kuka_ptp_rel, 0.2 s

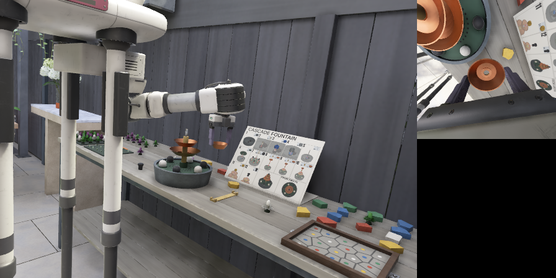R joints 67 100 -84 115 -78 91 -26, 676 -67 212, 1 0 -100, 96 -27 1, 77. Torso joints 690. Base. Camera -301 -890 446, 73 66 -17, 68 -72 11

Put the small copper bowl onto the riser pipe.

PTP_REL {A1 -3.18, A2 2.14, A3 2.46, A4 2.31, A5 3.06, A6 0.62, A7 6.02}
GRIP(71.7)
